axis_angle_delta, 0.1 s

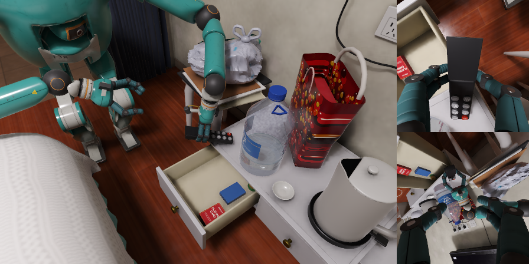R 431 124 580, 20 85 -49, -82 42 39, 57, tips 0 -39 146, 12 35 147, -12 35 147. L 507 312 385, -11 -18 -98, -88 48 1, 43, tips 0 30 145, 12 -31 146, -12 -31 146. Camera 1076 -22 1086, -60 34 -72, 51 86 -2

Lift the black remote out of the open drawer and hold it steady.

right position: 0.5 0.8 -0.5; rotation: -0.68 -0.36 0.64 9.3; gripper: 4.8; thumb: 0.0 0.7 -0.1; index: 0.0 -0.5 -0.1; middle: 0.0 -0.5 -0.1
left position: -0.9 -1.0 1.3; rotation: -0.79 0.47 -0.39 6.5; gripper: 2.9; thumb: 0.0 -3.3 -1.4; index: 0.0 2.8 -0.9; middle: 0.0 2.7 -0.9
